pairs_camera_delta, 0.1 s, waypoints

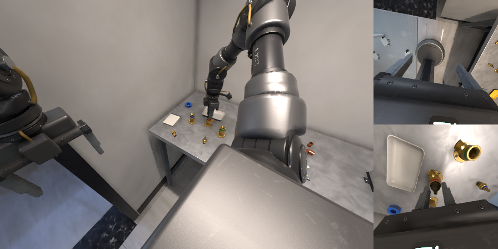R 136 -56 781, 0 72 69, 10 69 -72, 29. L -251 92 285, 0 72 69, 62 -54 57, 110. Camera 579, 0 -72 -69

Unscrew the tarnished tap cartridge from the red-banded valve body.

R: position x=+0 y=+1 z=+0 rotation rx=+0.0 ry=+12.2 rz=+11.7 | L: position x=+0 y=+0 z=+0
